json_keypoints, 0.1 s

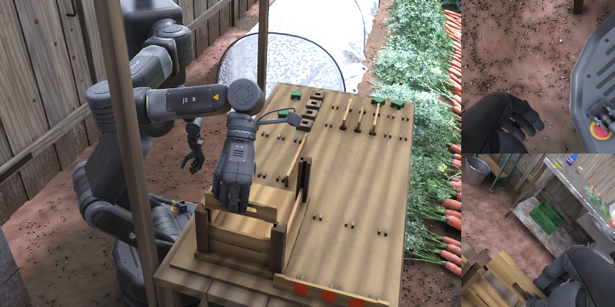R -27 -736 1051, -6 -1 -100, -55 -83 4, 0, tips 15 41 125, 21 52 126, 4 51 124, -13 48 122, -28 49 109. L 170 250 412, -65 5 -76, -76 8 65, 42, tips 15 -18 125, 21 -75 125, 4 -75 125, -12 -76 122, -27 -78 109. Base. Camera -329 -1367 1672, 33 75 -57, 91 -41 -1
{"right": {"points": [-20.0, -735.5, 1170.6, -21.6, -727.9, 1050.5, -32.7, -744.5, 1051.2], "thumb": [15.3, 40.8, 124.6], "index": [20.6, 52.4, 125.7], "middle": [4.0, 51.0, 124.1], "ring": [-13.4, 48.1, 121.8], "little": [-27.5, 49.4, 108.8]}, "left": {"points": [247.5, 243.7, 502.9, 146.6, 252.5, 431.5, 193.3, 247.8, 391.5], "thumb": [15.1, -18.3, 124.5], "index": [21.0, -74.7, 125.2], "middle": [4.1, -75.3, 125.3], "ring": [-12.4, -75.9, 121.7], "little": [-27.3, -77.7, 109.0]}, "base": [0.0, 0.0, 0.000]}

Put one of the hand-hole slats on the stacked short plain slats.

{"right": {"points": [-21.3, -736.6, 1166.0, -22.2, -727.8, 1045.9, -33.4, -744.7, 1046.5], "thumb": [15.5, 47.0, 122.9], "index": [20.3, 47.6, 123.8], "middle": [4.0, 51.1, 124.8], "ring": [-13.3, 47.8, 121.6], "little": [-27.7, 49.4, 109.1]}, "left": {"points": [247.7, 243.7, 502.6, 146.6, 252.5, 431.5, 193.1, 247.8, 391.5], "thumb": [14.7, -18.3, 124.0], "index": [20.9, -74.9, 125.2], "middle": [4.1, -75.2, 125.4], "ring": [-12.4, -75.7, 121.7], "little": [-27.0, -77.3, 108.9]}, "base": [-0.2, 0.0, 0.000]}
